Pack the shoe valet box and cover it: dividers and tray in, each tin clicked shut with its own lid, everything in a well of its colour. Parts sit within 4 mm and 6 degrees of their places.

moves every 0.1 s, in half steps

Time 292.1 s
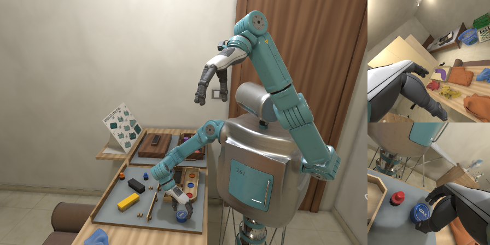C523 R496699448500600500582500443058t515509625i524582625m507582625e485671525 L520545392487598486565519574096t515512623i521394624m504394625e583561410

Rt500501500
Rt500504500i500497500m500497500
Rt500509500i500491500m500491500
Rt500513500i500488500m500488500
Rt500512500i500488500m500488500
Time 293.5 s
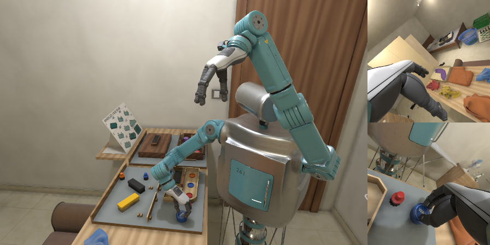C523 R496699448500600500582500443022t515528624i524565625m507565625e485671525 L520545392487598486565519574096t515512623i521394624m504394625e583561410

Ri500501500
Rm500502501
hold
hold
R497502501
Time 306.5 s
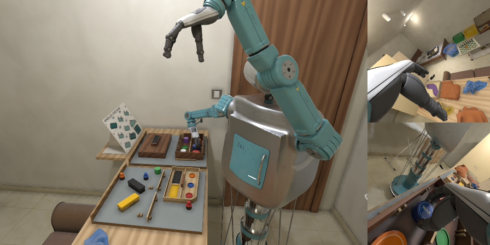C523 R519701612505600501517500401046t515515624i524577626m506577625e554626592 L501520415483598490582520554096t515512623i521394624m504394625e572535426

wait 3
R500500500t501514499i499492499m500493499
Rt500505500i500497500m500498500
R500498500t500499500i500501500m500501500
R502496501i500502500m500501500
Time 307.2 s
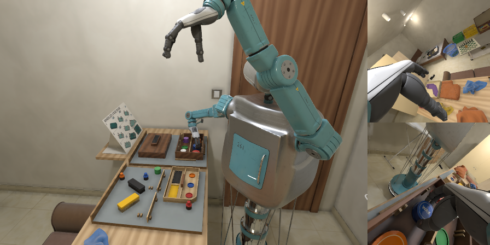C523 R519701612503600501517500401049t514514624i524578626m506578626e556626592 L501520415484598490582519554096t515512623i521394624m504394625e572535426

R502494501t500499500i500502500m500502500
R500488500t500498500i500502500m500502500
R496470494500502500500t500495500i500505500m500506500
R486452485500506500500t500495500i500506500m500506500
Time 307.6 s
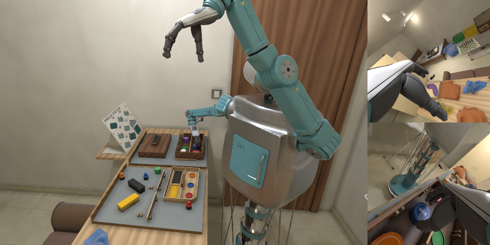C523 R518696612503600501516500401056t514511624i524582626m506582626e557625593 L501520415484598490582519554096t515512623i521394624m504394625e572535426

R467454461499512502500e523484506
R446466437499518502500e518500498
R435478425499522502500t501500500e509528486 Le502498501
R432484421499524502500e501538484
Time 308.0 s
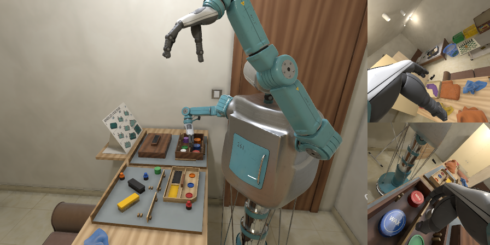C523 R507689598502600501502501400062t515508624i524585626m506585626e561625592 L501520415484598490582519554096t515512623i521394624m504394625e572535426

R434488422497526501500
R434492422497524501500
R432496421499524502500
R432498421499524502500
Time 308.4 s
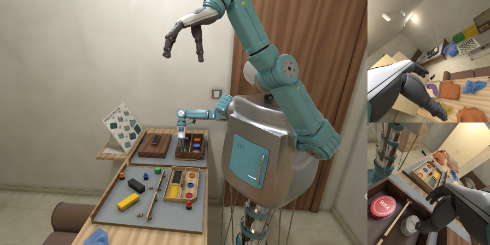C523 R492688582502600500484501401062t515508624i524585626m506585626e559631589 L501520415484598490582520554096t515512623i521394624m504394625e573534426

R434500422499524502500
R434500422499524502500
R432502421499524502500
R432504421499526502500
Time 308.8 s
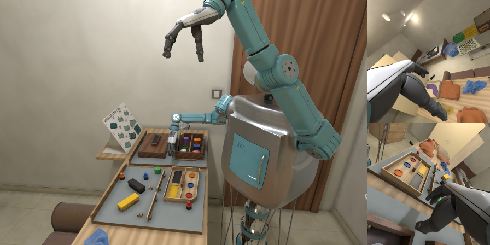C523 R478688565501600500467501406062t515508624i524586626m506585626e553636587 L501520415484598489582520554096t515512623i521394624m504394625e573534426

R434508422499526502500e460514488
R434510422499524502500 Le498500499
R434512422499524502500
R435510425499524502500
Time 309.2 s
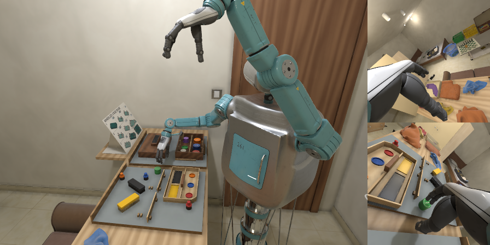C523 R464690548501600500450500413062t515508624i524586626m506585626e544639584 L501520415484598490582519554096t515512623i521394624m504394625e572535426

R444508436499520502500
R456506449499516502500
R474504472
hold
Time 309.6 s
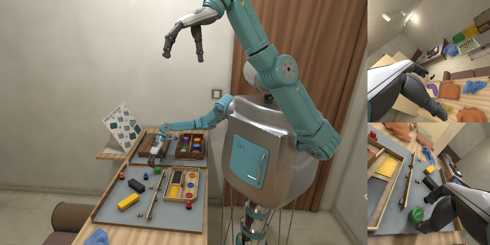C523 R456691539500600500442500418062t515508624i524586626m506585626e536641580 L501520415484598490582519554096t515512623i521394624m504394625e572535426

hold
hold
R502510501t500503500i500498500m500497500
R504522499t500505500i500496500m500495500
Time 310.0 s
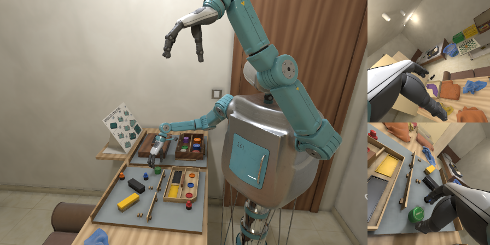C523 R456693539500600500442500418060t515509624i524585626m506584626e536642580 L501520415484598490582519554096t515512623i521394624m504394625e572535426

R504534499t500505500m500495500
R502538501t500505500i500496500m500495500
R500534500t500504500i500495500m500495500
R500526500t500504500i500495500m500494500
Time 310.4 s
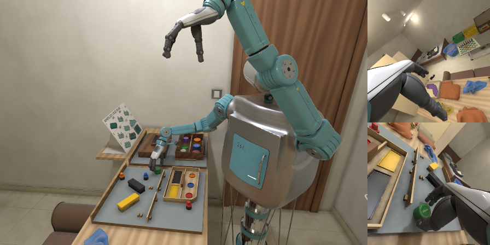C523 R456700539500600500443500418048t515515624i524579626m506577626e536644578 L501520415484598490582519554096t515512623i521394624m504394625e572535426

R500514500t500504500i500494500m500494500
Rt500504500i500494500m500494500
Rt500504500i500494500m500494500
Rt500504500i500494500m500494500
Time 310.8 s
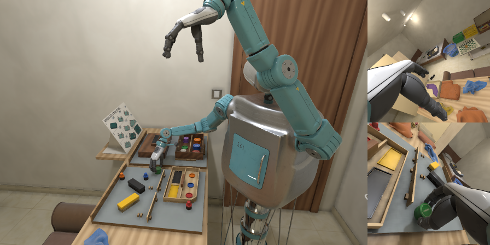C523 R456701539500600500443500418037t516519624i524572626m506571626e536645577 L501520415484598490582519554096t515512623i521394624m504394625e572535426

Rt500504500i500494500m500494500
Rt500499500i500493500m500500499
Rt500502499i499498499m500498499
R500502500t500509499i499497499m500496499
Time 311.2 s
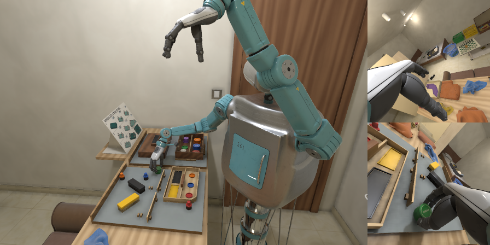C523 R456701539500600500443500418035t515518624i524568626m506569625e536645577 L501520415484598490582519554096t515512623i521394624m504394625e572535426

Rt501516497i499495498m500493498
Rt501514498i499495499m500494498
R500500500i499494499m500494498
R500494500
R500488500
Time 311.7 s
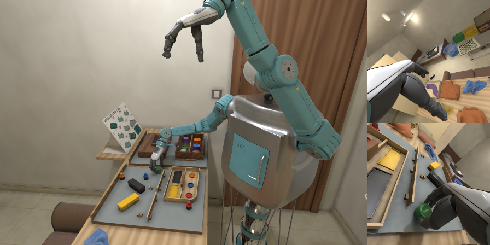C523 R456701539500600500443500418033t515520624i524569626m506568625e536645577 L501520415484598490582519554096t515512623i521394624m504394625e572535426

R500480500
R501472503
R509468518
R520468539501498498500t501514497m500493497
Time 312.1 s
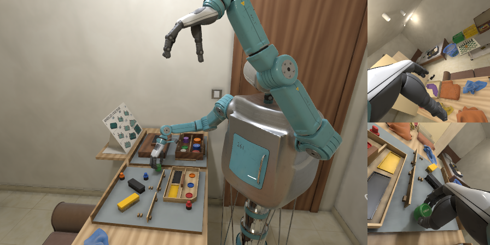C523 R457696541500600500443500418033t515520624i524569626m506568625e537643580 L501520415484598490582519554096t515512623i521394624m504394625e572535426

R532472562t501516497i499493498m500492497
R542474576498496499500t501517496i499492498m499491497
R547474584498496499500
R547472584500496500500
